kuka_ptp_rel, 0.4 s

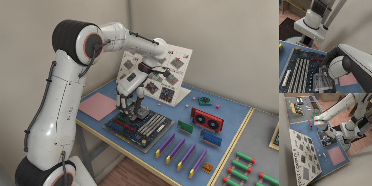R joints -19 27 91 -22 117 168, 470 189 76, 0 -1 -100, -98 20 0, 9, tips 21 52 177, 33 81 178, 8 83 178, -14 60 80, -31 59 72. Torso joints 406. Base. Camera 65 -424 667, 49 67 -56, 79 -61 -4

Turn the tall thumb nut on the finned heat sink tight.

PTP_REL {A1 -0.74, A2 0.36, A3 -0.54, A4 -2.10, A5 1.20, A6 -2.28}
GRIP(10.4)
SET_thumb({thumb_x -1.9, thumb_y -20.4, thumb_z 6.2})
SET_index({index_x 1.9, index_y 9.9, index_z 3.1})
SET_middle({middle_x -0.2, middle_y 9.7, middle_z 3.8})
SET_ring({ring_x 0.1, ring_y -1.2, ring_z 0.4})
